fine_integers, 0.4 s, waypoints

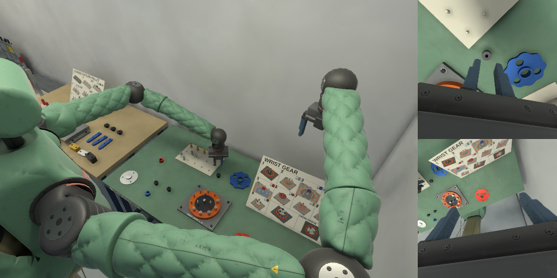R 781 -486 609, 0 0 -100, 0 -100 0, 110. L 794 -5 111, 0 0 -100, 73 -68 0, 26. Base. Camera 122 -678 1159, 50 55 -67, 73 -69 -3
78060,-48603,60872,-31402,4,21,11000,79440,-519,11095,-28745,-12557,-2,2578,0,0,0

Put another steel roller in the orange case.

78095,-48559,60868,-31403,2,30,11000,89188,8743,8965,-28751,-12562,-47,2578,-1,6,0
